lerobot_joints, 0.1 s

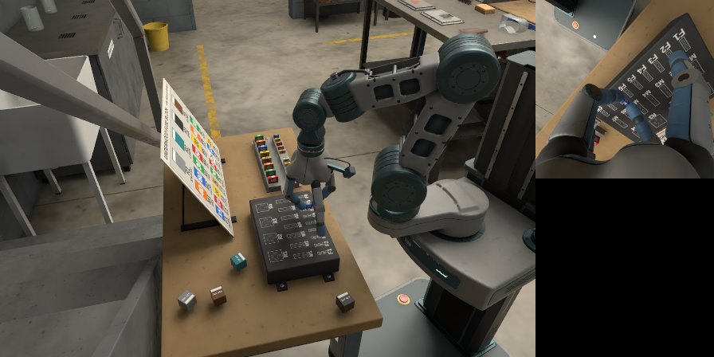R joints 15 28 -24 143 1 60 -28, 362 -181 88, 0 -1 -100, 96 -27 0, 14, tips 0 -16 156, 98 0 155, 0 17 156, -99 0 155. Torso joints 551. Base. Camera 760 437 745, -33 -71 -62, -89 46 -5
{"j1.pos": 15.2, "j2.pos": 27.9, "j3.pos": -23.6, "j4.pos": 142.8, "j5.pos": 1.0, "j6.pos": 60.4, "j7.pos": -28.1, "grip.pos": 9, "thumb_x.pos": 0.0, "thumb_y.pos": -15.9, "thumb_z.pos": 156.1, "index_x.pos": 98.5, "index_y.pos": 0.0, "index_z.pos": 155.1, "middle_x.pos": 0.0, "middle_y.pos": 17.1, "middle_z.pos": 156.3, "ring_x.pos": -98.5, "ring_y.pos": 0.0, "ring_z.pos": 155.0, "t1.pos": 551.3, "forward.pos": 0.0, "left.pos": 0.0, "turn_left.pos": 0.0}

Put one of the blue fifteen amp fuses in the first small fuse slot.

{"j1.pos": 7.0, "j2.pos": 27.8, "j3.pos": -25.9, "j4.pos": 144.5, "j5.pos": 0.3, "j6.pos": 61.4, "j7.pos": -19.4, "grip.pos": 0, "thumb_x.pos": 0.0, "thumb_y.pos": -8.4, "thumb_z.pos": 152.4, "index_x.pos": 98.2, "index_y.pos": 0.0, "index_z.pos": 155.2, "middle_x.pos": 0.0, "middle_y.pos": 3.9, "middle_z.pos": 150.0, "ring_x.pos": -98.3, "ring_y.pos": 0.0, "ring_z.pos": 155.2, "t1.pos": 551.3, "forward.pos": 0.0, "left.pos": 0.0, "turn_left.pos": 0.0}
